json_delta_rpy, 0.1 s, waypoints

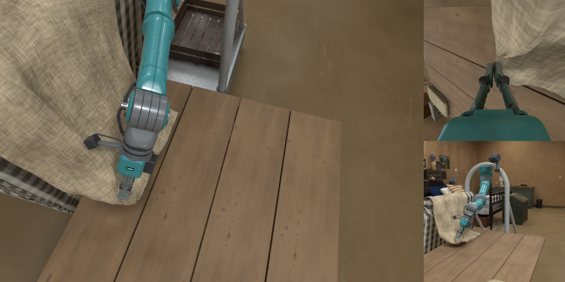R 1204 194 888, 56 -20 -81, -83 -23 -51, 4. Camera 1294 415 1463, -44 -9 -89, -27 96 4

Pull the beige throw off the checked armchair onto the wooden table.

{"arm": {"position": {"x": -25.5, "y": -58.7, "z": -38.4}, "rotation": {"roll": -4.0, "pitch": 7.2, "yaw": -5.4}, "grip": 0.06}}
